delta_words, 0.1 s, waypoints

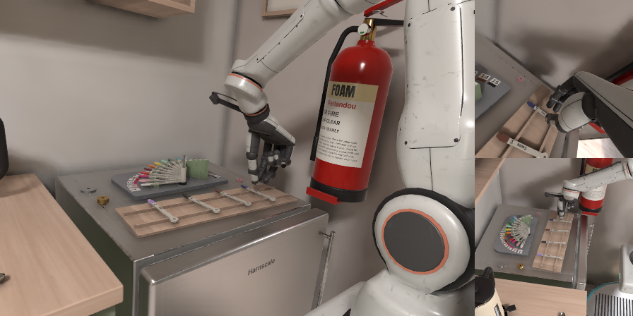R 91 253 846, -1 100 1, 67 0 74, 12, tips 22 50 177, 33 83 178, 9 83 178, -14 57 94, -31 55 85. Base. Camera 321, 3 24 97, 99 -11 0

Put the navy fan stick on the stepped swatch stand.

R right 7 down 15 near 3 cw 3 tipright 1 close 1i500499500m500500500r500500499l500500500 B500500499
